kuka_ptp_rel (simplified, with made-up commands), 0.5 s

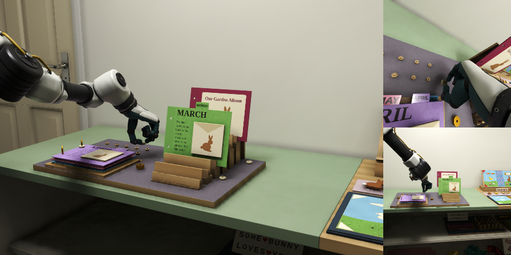R joints -8 44 83 16 -49 51, 383 -580 58, 0 -1 -100, 74 -67 1, 4, tips 18 33 106, 18 59 108, 6 44 68, -10 41 61, -22 40 55. Torso joints 432. Base. Camera -805 -976 400, 95 20 -23, 20 -98 -1

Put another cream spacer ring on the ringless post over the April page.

PTP_REL {A1 -14.88, A2 -4.61, A3 24.35, A4 -13.55, A5 -11.86, A6 13.37}
GRIP(1.4)
